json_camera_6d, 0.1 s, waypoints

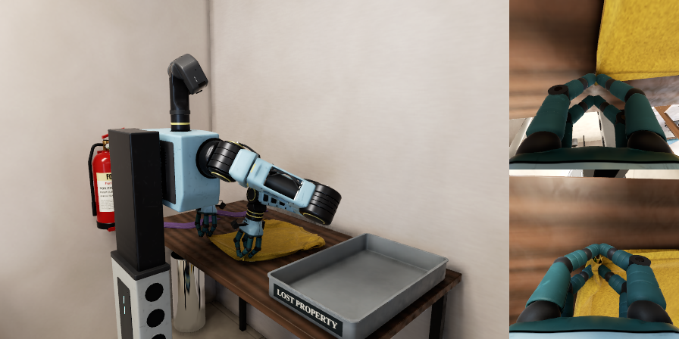R -32 299 1227, -22 96 15, -62 -26 74, 0, tips 18 2 130, 19 13 130, -19 12 131, -19 -5 132. L -204 261 1429, -7 100 -3, 65 2 -76, 0, tips 18 10 131, 19 -5 132, -19 -5 131, -19 5 131. Base. Camera 562, 0 -98 -18
{"right": {"position": [-0.032, 0.299, 1.227], "rotation": [-0.754, -0.066, -0.654, -0.620, -0.258, 0.741], "gripper": 0.000, "thumb": [0.018, 0.002, 0.130], "index": [0.019, 0.013, 0.130], "middle": [-0.019, 0.012, 0.131], "ring": [-0.019, -0.005, 0.132]}, "left": {"position": [-0.204, 0.261, 1.429], "rotation": [0.756, 0.075, 0.651, 0.651, 0.022, -0.759], "gripper": 0.000, "thumb": [0.018, 0.010, 0.131], "index": [0.019, -0.005, 0.132], "middle": [-0.019, -0.005, 0.131], "ring": [-0.019, 0.005, 0.131]}, "base": [0.000, 0.000, 0.000]}

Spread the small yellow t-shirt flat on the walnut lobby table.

{"right": {"position": [-0.043, 0.304, 1.220], "rotation": [-0.747, -0.086, -0.660, -0.625, -0.246, 0.740], "gripper": 0.000, "thumb": [0.018, 0.015, 0.122], "index": [0.019, -0.009, 0.119], "middle": [-0.019, -0.013, 0.118], "ring": [-0.019, 0.020, 0.117]}, "left": {"position": [-0.215, 0.267, 1.420], "rotation": [0.751, 0.089, 0.654, 0.654, 0.043, -0.756], "gripper": 0.000, "thumb": [0.018, -0.007, 0.123], "index": [0.019, 0.022, 0.116], "middle": [-0.019, 0.018, 0.117], "ring": [-0.019, -0.018, 0.117]}, "base": [0.000, 0.000, 0.000]}
